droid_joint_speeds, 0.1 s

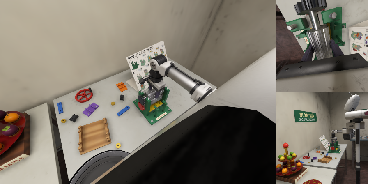R joints 105 90 -87 109 91 -93 -87, 541 -373 156, 0 -1 -100, 100 0 0, 55. Torso joints 677. Base. Head -34 49. Camera 235 -45 665, 54 -37 -75, -56 -83 0

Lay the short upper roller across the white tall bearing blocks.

[0.00, 0.06, -0.07, 0.00, 0.04, 0.09, 0.00, 0.59, -0.006, 0.000, 0.000, 0.00, 0.00, 0.00]
